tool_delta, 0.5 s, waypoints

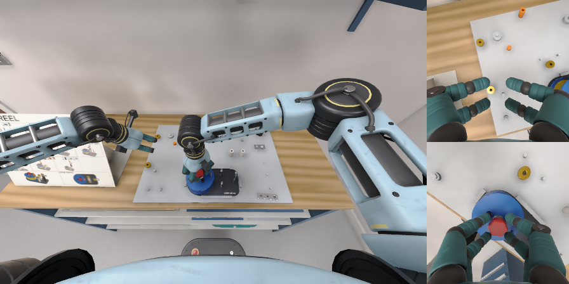R -52 486 240, 1 100 0, 73 0 68, 23, tips 19 -19 131, 19 19 131, -19 19 131, -19 -20 131. L -263 440 335, 11 90 41, 97 0 -26, 21, tips 19 18 109, 19 -18 109, -19 -19 109, -19 19 109. Base. Head 0 52. Camera 585, 0 78 62, 100 0 0

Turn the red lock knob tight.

R500500499500500351490t500505500i500495500m500495500r500504500 L500500500500500500501i500500499m500500500r500500500 B500500500
